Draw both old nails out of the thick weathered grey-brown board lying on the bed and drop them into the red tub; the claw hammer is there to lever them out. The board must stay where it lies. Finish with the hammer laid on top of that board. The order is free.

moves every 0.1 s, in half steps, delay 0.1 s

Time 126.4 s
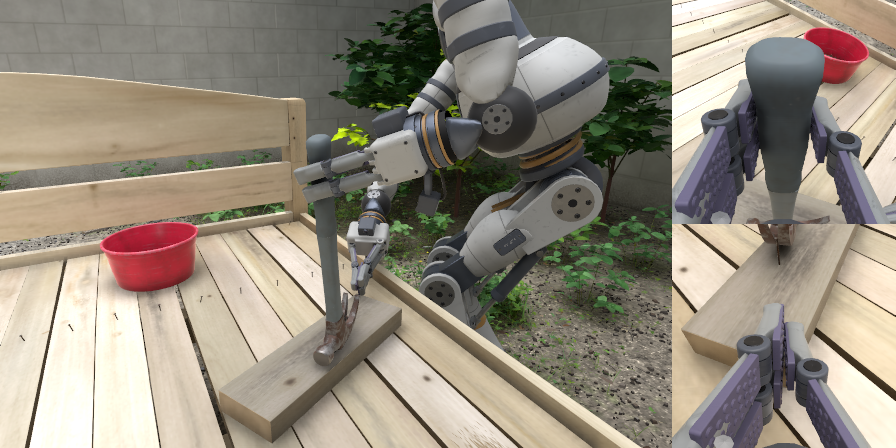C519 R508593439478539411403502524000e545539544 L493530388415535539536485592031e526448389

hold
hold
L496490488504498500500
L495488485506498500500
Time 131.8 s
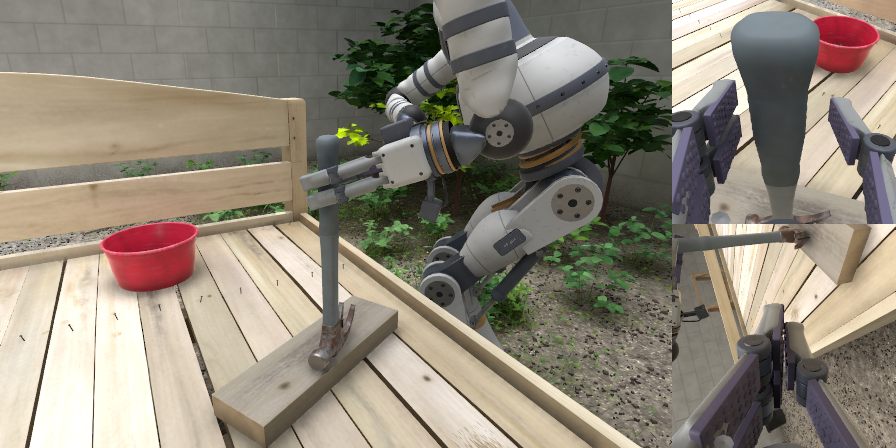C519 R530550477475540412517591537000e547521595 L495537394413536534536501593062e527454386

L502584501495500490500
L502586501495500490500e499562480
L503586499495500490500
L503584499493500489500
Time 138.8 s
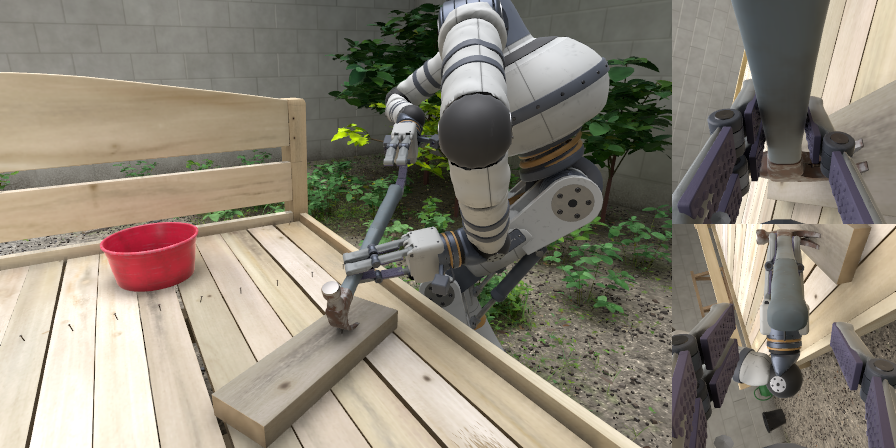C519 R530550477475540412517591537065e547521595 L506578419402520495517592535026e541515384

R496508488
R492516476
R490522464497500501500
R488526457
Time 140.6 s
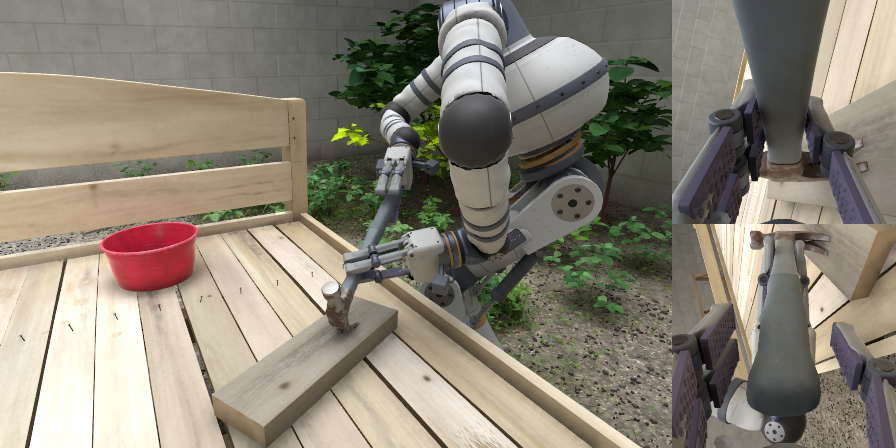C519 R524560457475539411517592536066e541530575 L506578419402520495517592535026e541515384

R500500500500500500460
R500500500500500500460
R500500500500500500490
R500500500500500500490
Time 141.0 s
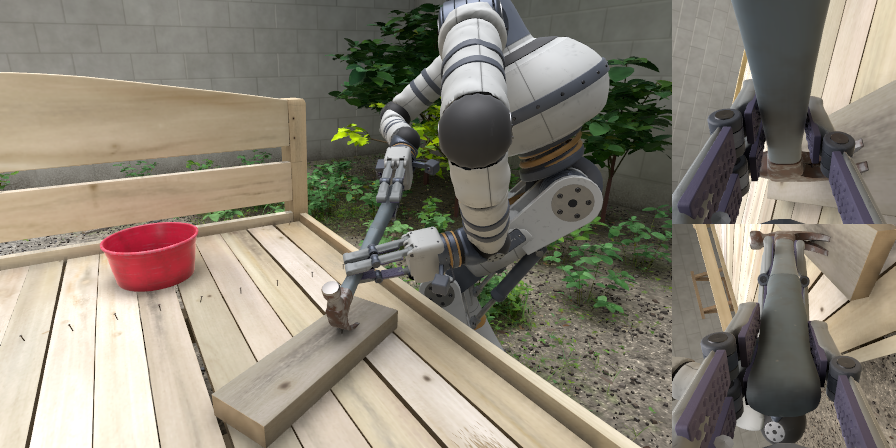C519 R524560457475539411517592536032e541530575 L506578419402520495517592535026e541515384

R500500500500500500490
hold
hold
hold
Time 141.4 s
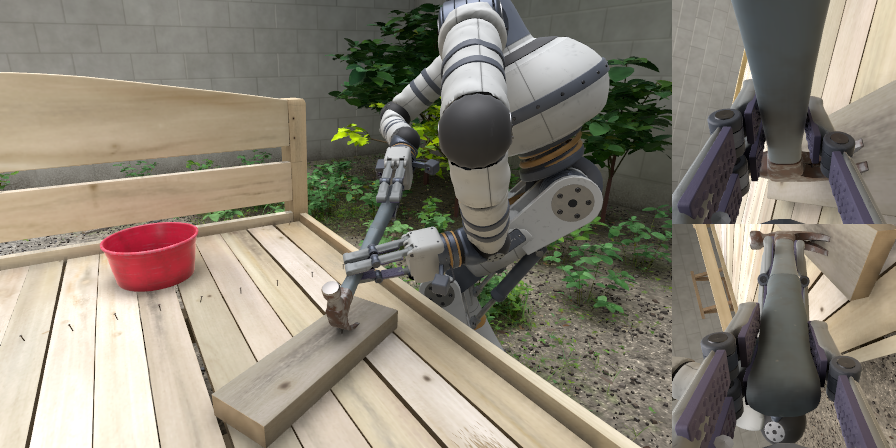C519 R524560457475539411517592536032e541530575 L506578419402520495517592535026e541515384

hold
L500500500500500500528
L500502500
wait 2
L502500501
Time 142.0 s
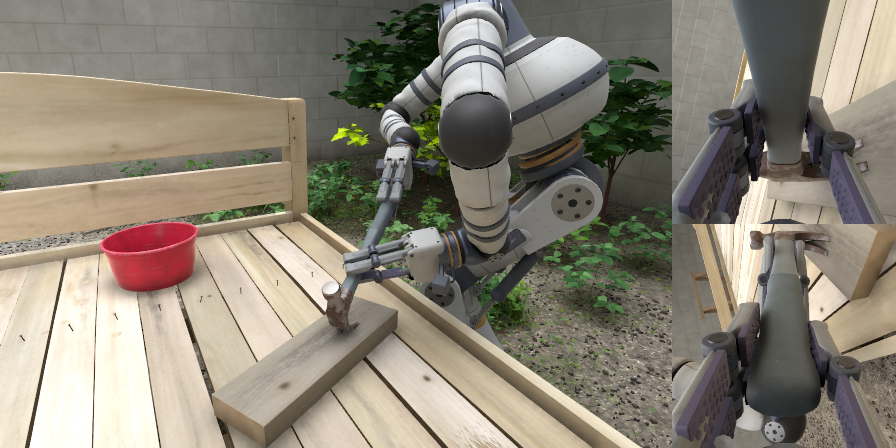C519 R524560457475539411516592536032e541530575 L506578419402520495517592535039e541515384

L508498501
L523496502
L536494501
L548488497
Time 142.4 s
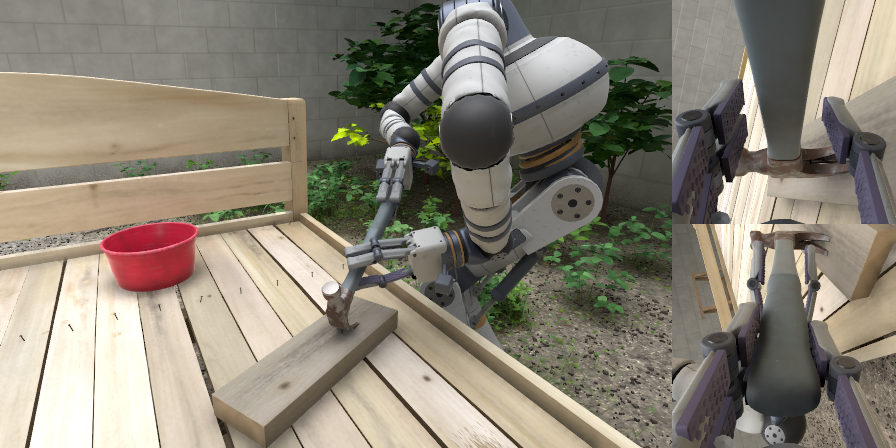C519 R524560457475539411516592536032e541530575 L509578419402520495517592535054e542516384

L550486493
L532490495
hold
hold
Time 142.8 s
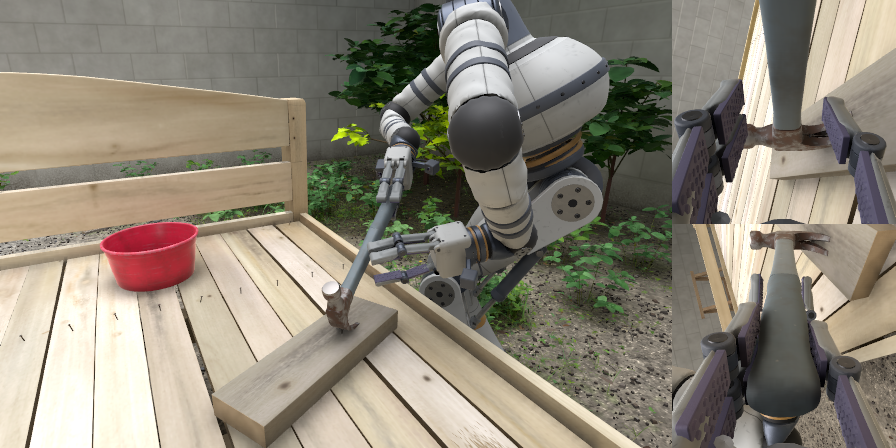C519 R524560457475539411516592536032e541530575 L517576418402521495518592535054e544516384

L500500500
hold
hold
hold
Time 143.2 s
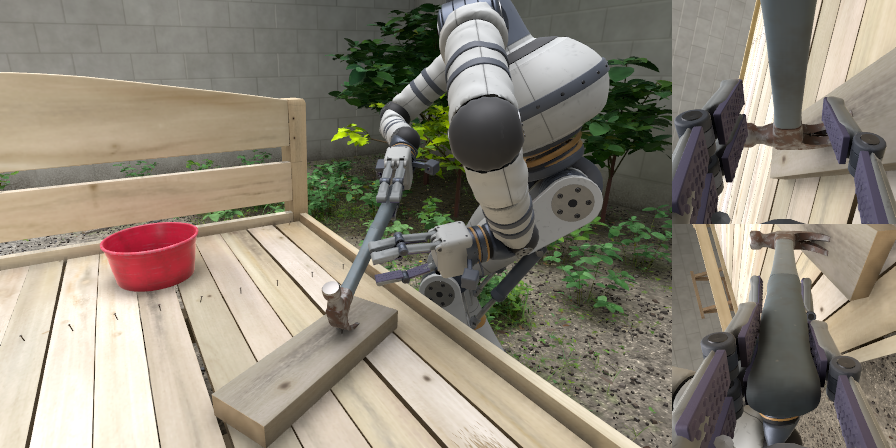C519 R524560457475539411516592536032e541530575 L517576418402520495517592535054e544516384

L501500503
hold
hold
hold
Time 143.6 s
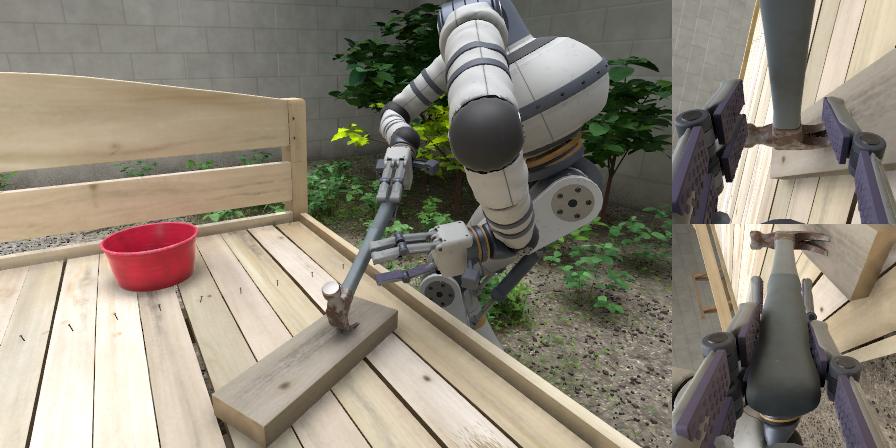C519 R524560457475539411516592536032e541530575 L517576419402520495517592535054e544516384

hold
L498494476497500492460
L498490450494502481460
L499486425494504472460
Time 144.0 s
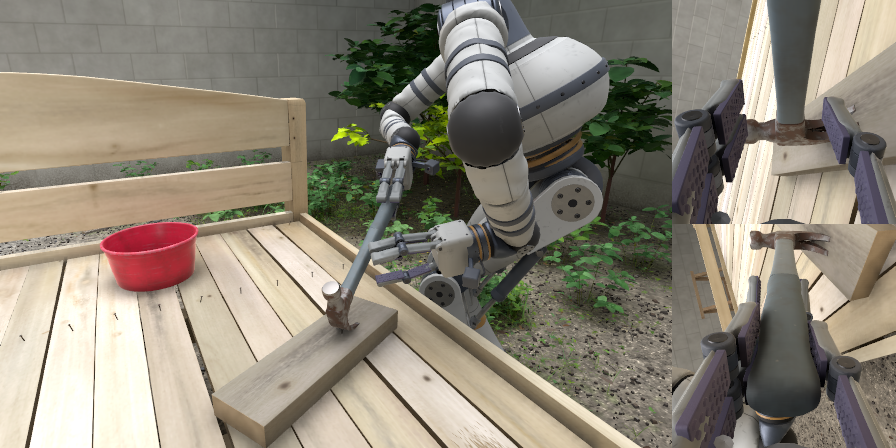C519 R524560457475539411516592536032e541530575 L517575414404526495523591533054e542511381

L497484411494504466500
L491486405493504463500
L481492403491504462460
L467504406493504463478
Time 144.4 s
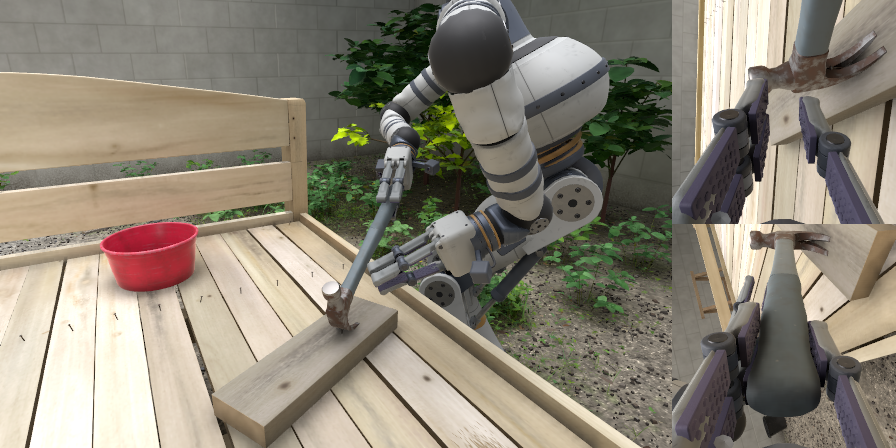C519 R524560457475539411516592536032e541530575 L515572395413549497547584527000e534487377

L456514406491504462500e468406511
L449520408491504462500e470422517
L446522411491504460500e474436518
L433524428493504463500
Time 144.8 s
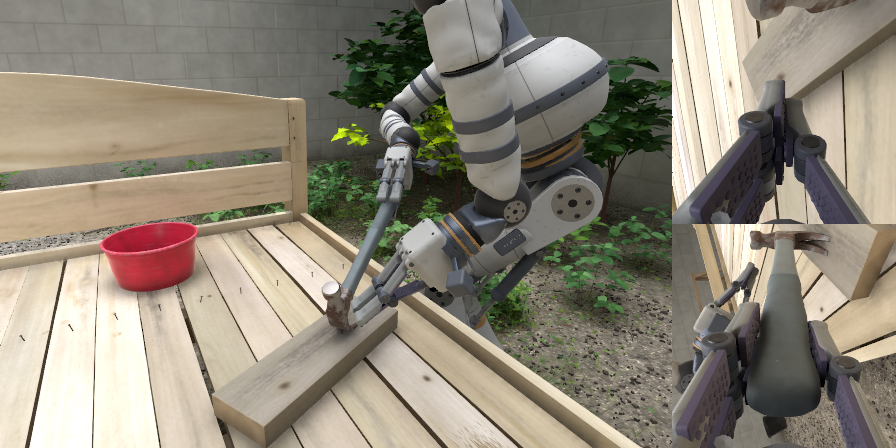C519 R524560457475539411516592536032e541530575 L504576376429570496568570521000e528471380

L420528446492504465500
L410532466493502467500
L408532478494502472500
L420538487494502476500
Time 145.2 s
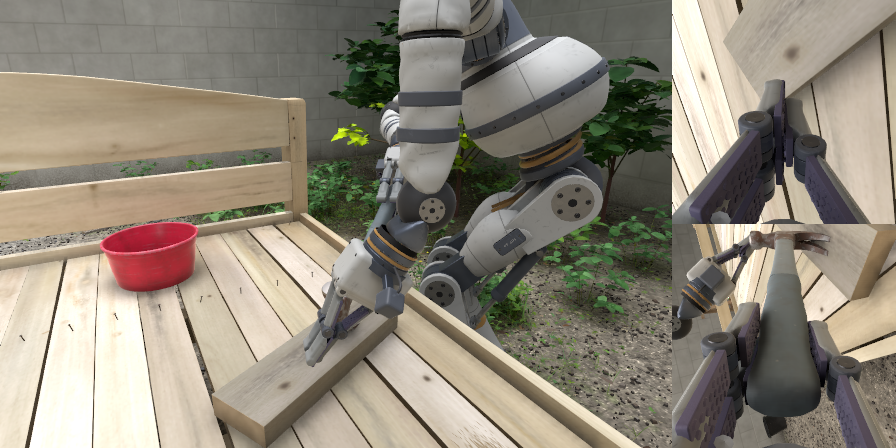C519 R524560457475539411516592536032e541530575 L486583367446584494583554516000e526468381

L441544493496502483500
L467550496497502490500
L489548500
L499540502500500500500
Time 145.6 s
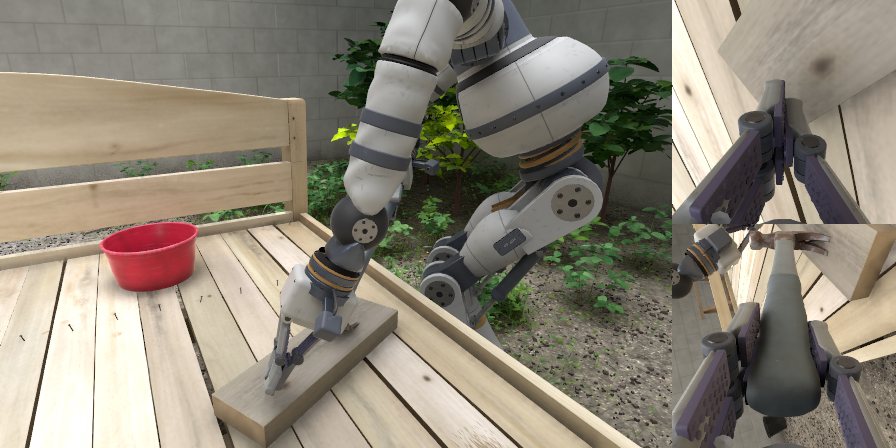C519 R524560457475539411517592536032e541530575 L478593366454588493587547514000e527479380

L502528501
L502520501
L501516503
hold
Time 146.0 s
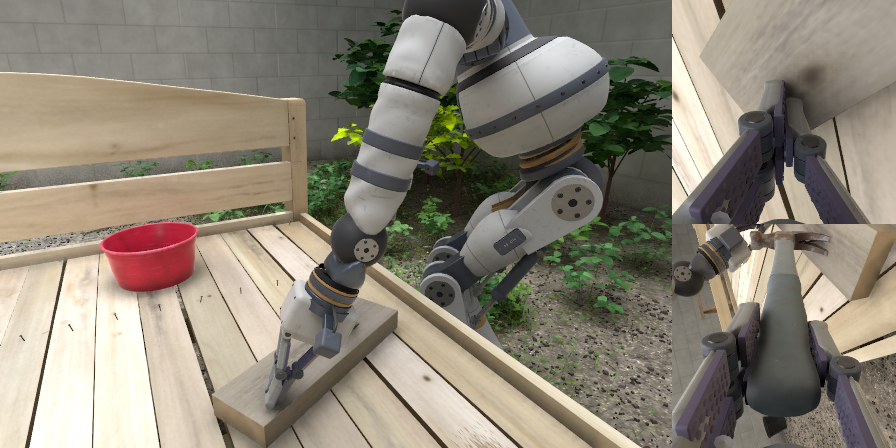C519 R524560457475539411516592536032e541530575 L478596366453588492587548514000e528482379

hold
hold
hold
hold
R503508510495500502500 L503516503
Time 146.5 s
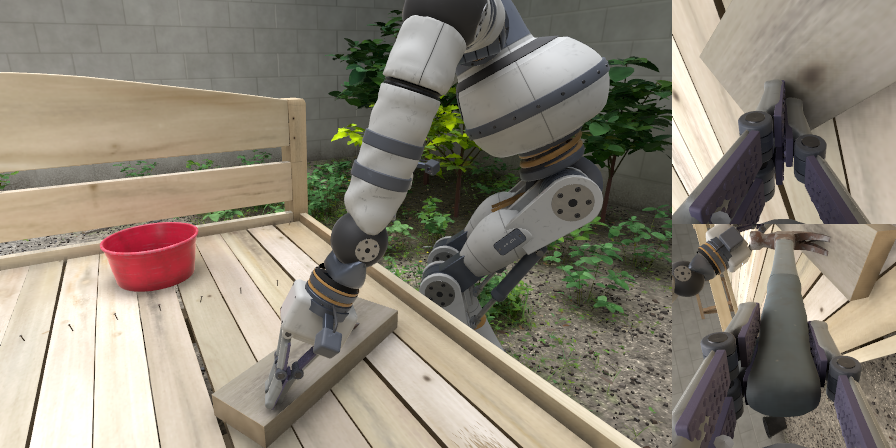C519 R524560457475539411516592536032e541530575 L478596366453588492587548514000e528482379

R506518517490500505500 L504516506
R512528526485500507500 L507516511
R513534533483500506500 L508516514
R514540535480500507500 L509516516
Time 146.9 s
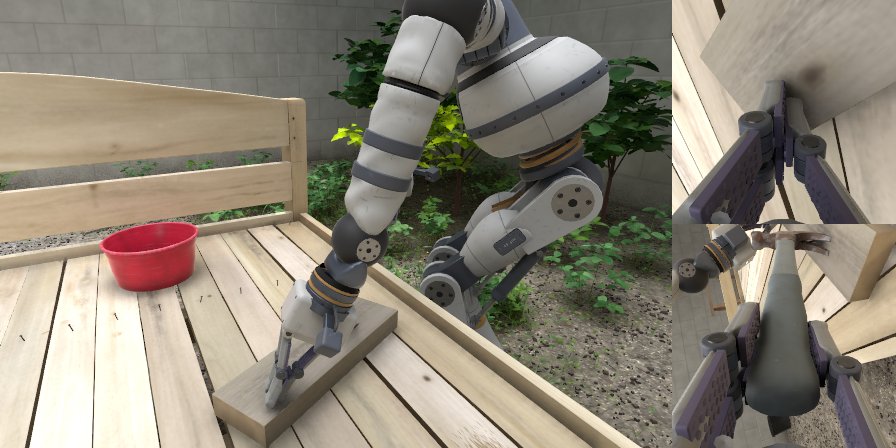C519 R526564460474530408512595528032e552537580 L478596367453588492587548514000e528482379

R515544534480500507500 L508516512
R516546532480502507500 L508516514
R513542526482502508500 L508516512
R510536519486502508500
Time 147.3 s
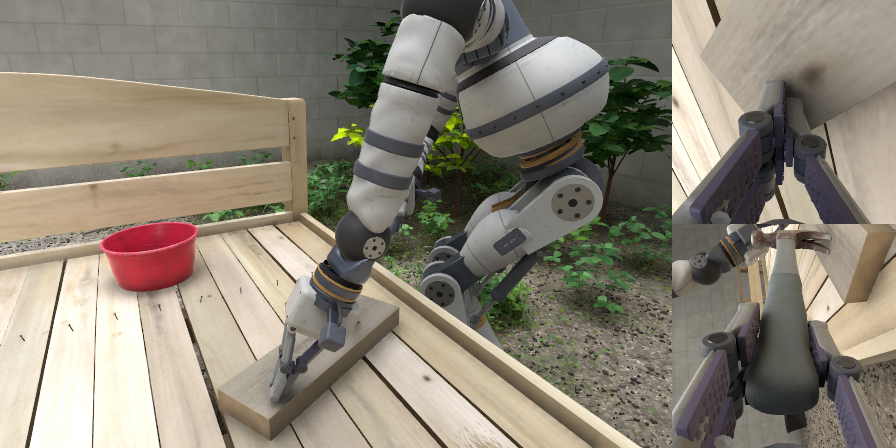C519 R528573466473514405506599513032e570545580 L479596369452588492586548514000e527481379

R507528515490502505500 L505516508
R504520512493502502500
R503514510
R503512508497500501500
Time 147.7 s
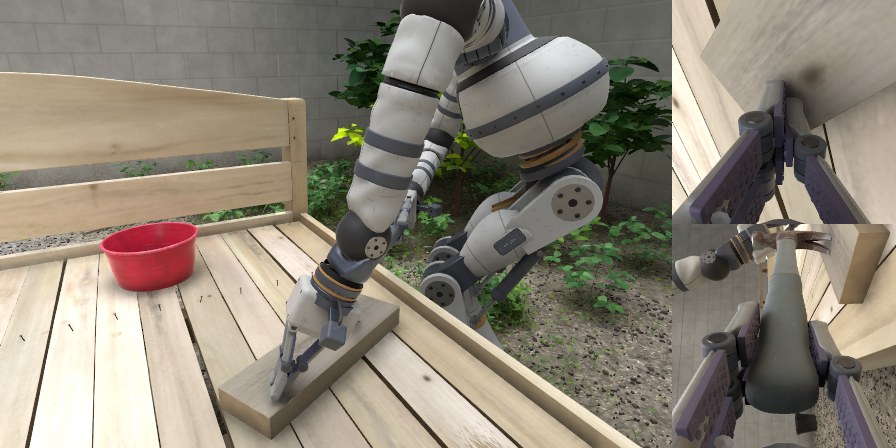C519 R529578468472506404502600506032e575548578 L479596369452588492586548514000e527481379

hold
hold
hold
R503514508
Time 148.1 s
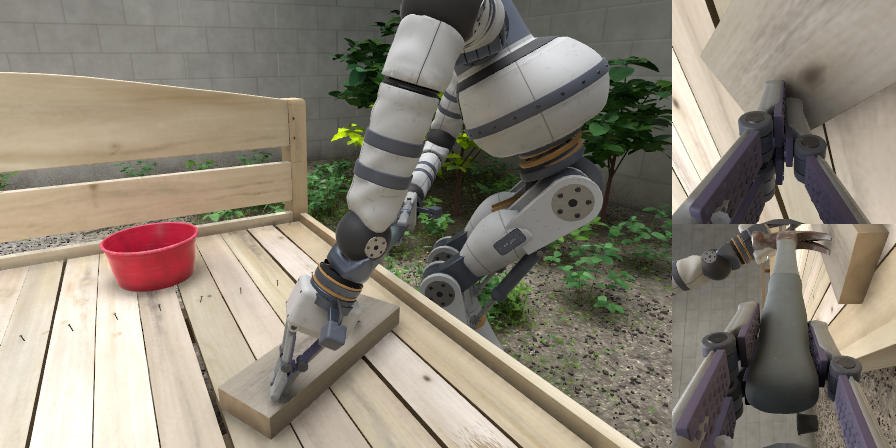C519 R530579468472505404502600505032e575548578 L479596369452588492586548514000e527481379

R505524510497500501500
R505532510492500503500
R505536510492500503500
R505534510492500503500
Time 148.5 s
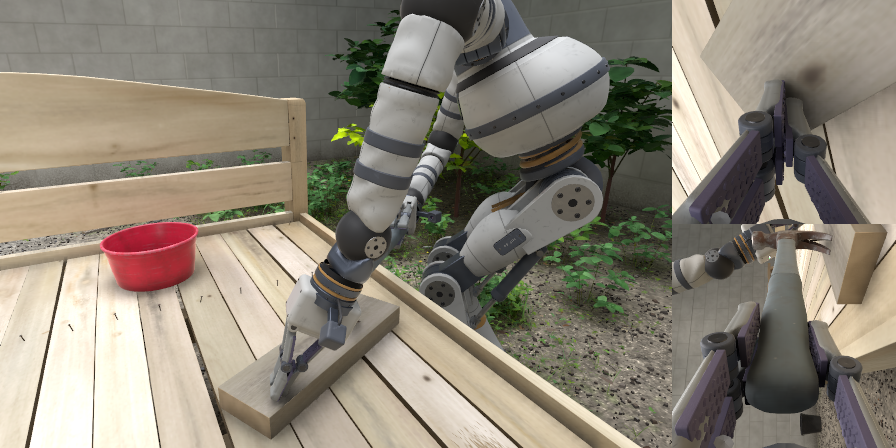C519 R530582469473500404500600500032e578550574 L479596369452588492586548514000e527481379

R503530510494502504500
R499518502495502502500
R498514499497500501500
R499510497
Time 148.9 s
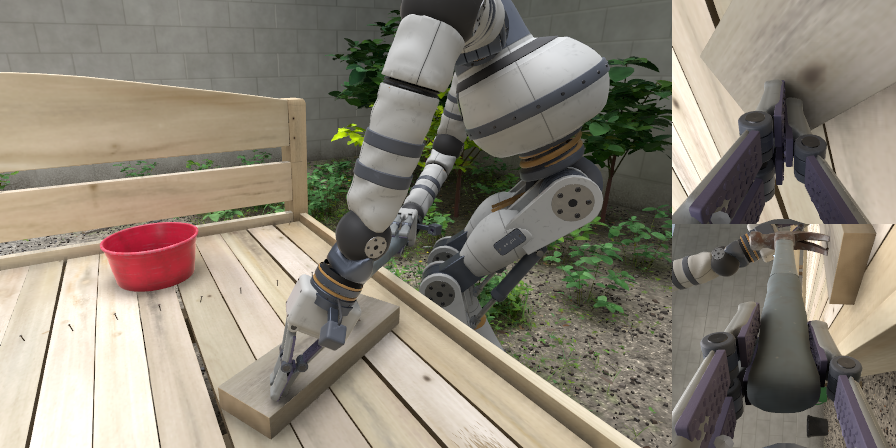C519 R531587471472493404497600493032e579552570 L479596369452588492586548514000e527481379

hold
hold
hold
R500502504501500498500
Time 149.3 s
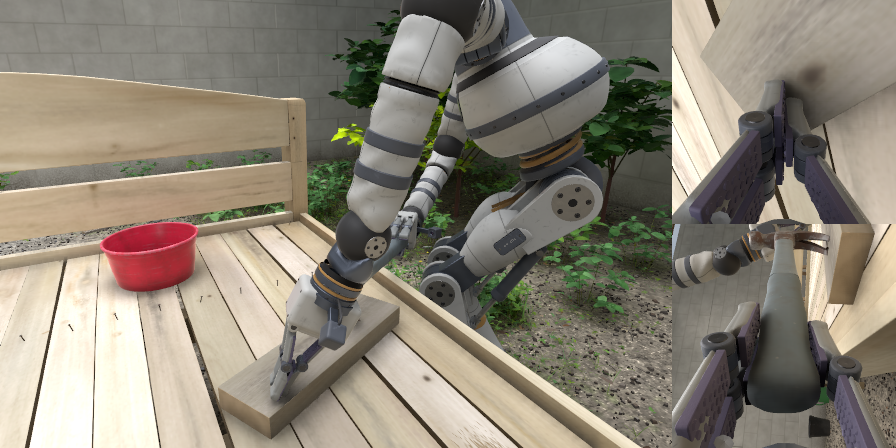C519 R531588471472492404496600493032e579552569 L479596369452588492586548514000e527481379

R504502512
R512502526498500499500
R516502536497500501500
R517502545495500502500
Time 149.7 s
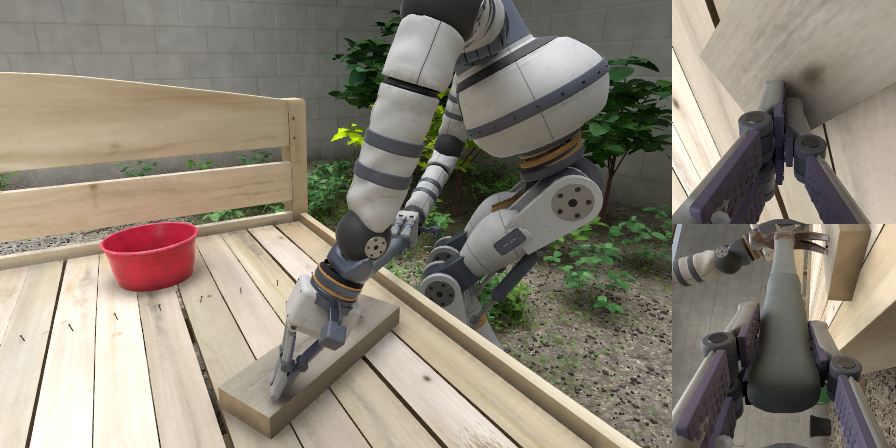C519 R533588476472491404496600492032e581551572 L479596369452588492586548514000e527481379

R516504549
R513504545 L505508504
R510504542497500501500 L503498503
R507504533497500501500 L507482511503504497500
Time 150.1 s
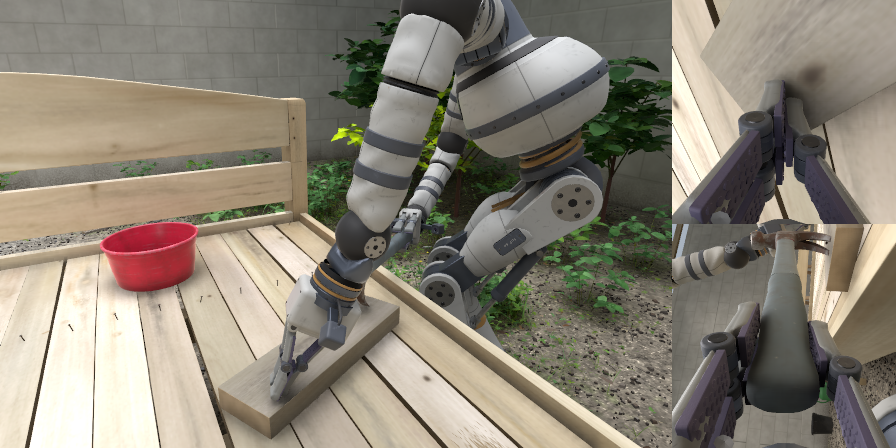C519 R536589486473489404495599490032e584549578 L479596370453588492587547514000e527481379

R504502523 L509468521506510496500
R503500514 L519476539511518493500
L527490553514524490500
L529498558517528489500
